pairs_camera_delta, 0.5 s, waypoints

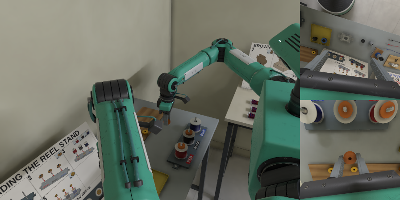R 82 98 1160, 2 84 55, -29 53 -80, 32. L -70 168 614, 4 83 55, -37 52 -77, 110. Base. Camera 1644, -3 -83 -55

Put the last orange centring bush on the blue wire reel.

R: position x=+131 y=-40 z=+24 rotation rx=+0.3 ry=+0.2 rz=-0.3 grip=-12 | L: position x=+1 y=-1 z=+0 rotation rx=+0.0 ry=+0.0 rz=+0.1 | base forward=+0 left=+0 turn_left=+0.0
